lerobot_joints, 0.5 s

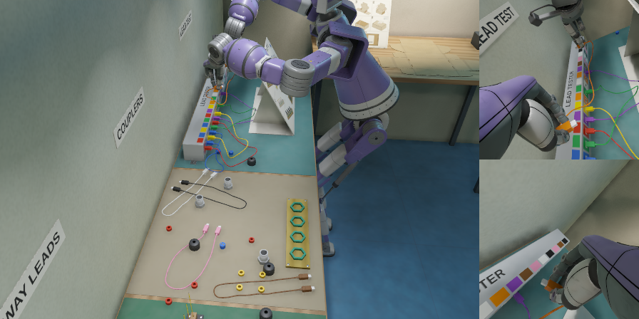R joints 139 14 -116 98 92 -101 151, 493 -84 203, -1 -1 -100, 28 -96 1, 8, tips 14 36 124, 24 58 125, 7 59 125, -10 43 56. L joints 128 68 -93 103 114 -63 -30, 495 228 252, 0 -2 -100, -48 88 -1, 8, tips 15 -34 124, 23 -57 126, 6 -58 126, -10 -43 56. Torso joints 424. Base. Camera 258 1618 966, 9 -79 -60, -99 -11 -1
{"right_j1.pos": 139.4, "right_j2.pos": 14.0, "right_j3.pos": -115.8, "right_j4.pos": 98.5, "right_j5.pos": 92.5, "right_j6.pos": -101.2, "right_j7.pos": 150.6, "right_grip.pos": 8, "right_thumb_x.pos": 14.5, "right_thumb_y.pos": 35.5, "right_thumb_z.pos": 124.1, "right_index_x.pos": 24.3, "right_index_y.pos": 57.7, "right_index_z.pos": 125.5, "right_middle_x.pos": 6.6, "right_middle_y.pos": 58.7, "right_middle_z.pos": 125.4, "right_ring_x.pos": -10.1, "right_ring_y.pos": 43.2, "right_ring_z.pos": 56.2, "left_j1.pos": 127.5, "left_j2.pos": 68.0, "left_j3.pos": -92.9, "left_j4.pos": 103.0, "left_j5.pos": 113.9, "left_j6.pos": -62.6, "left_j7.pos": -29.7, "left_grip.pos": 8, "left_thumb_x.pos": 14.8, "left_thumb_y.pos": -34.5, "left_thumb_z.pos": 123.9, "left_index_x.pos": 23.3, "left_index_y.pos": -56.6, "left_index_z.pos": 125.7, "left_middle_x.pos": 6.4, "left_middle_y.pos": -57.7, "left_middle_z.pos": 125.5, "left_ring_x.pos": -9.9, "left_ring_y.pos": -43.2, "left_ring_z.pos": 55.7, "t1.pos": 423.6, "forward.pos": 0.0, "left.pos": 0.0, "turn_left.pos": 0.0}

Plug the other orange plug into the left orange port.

{"right_j1.pos": 124.6, "right_j2.pos": 4.1, "right_j3.pos": -120.9, "right_j4.pos": 83.9, "right_j5.pos": 91.8, "right_j6.pos": -97.1, "right_j7.pos": 163.0, "right_grip.pos": 0, "right_thumb_x.pos": 16.2, "right_thumb_y.pos": 54.8, "right_thumb_z.pos": 117.1, "right_index_x.pos": 22.5, "right_index_y.pos": 48.3, "right_index_z.pos": 121.8, "right_middle_x.pos": 5.8, "right_middle_y.pos": 49.5, "right_middle_z.pos": 121.3, "right_ring_x.pos": -10.1, "right_ring_y.pos": 42.4, "right_ring_z.pos": 56.7, "left_j1.pos": 129.9, "left_j2.pos": 72.6, "left_j3.pos": -101.6, "left_j4.pos": 119.5, "left_j5.pos": 77.2, "left_j6.pos": -54.2, "left_j7.pos": 28.2, "left_grip.pos": 0, "left_thumb_x.pos": 17.7, "left_thumb_y.pos": -53.2, "left_thumb_z.pos": 116.7, "left_index_x.pos": 21.2, "left_index_y.pos": -45.7, "left_index_z.pos": 121.7, "left_middle_x.pos": 5.7, "left_middle_y.pos": -48.7, "left_middle_z.pos": 121.3, "left_ring_x.pos": -9.9, "left_ring_y.pos": -43.3, "left_ring_z.pos": 55.7, "t1.pos": 423.4, "forward.pos": 0.1, "left.pos": 0.2, "turn_left.pos": 0.0}
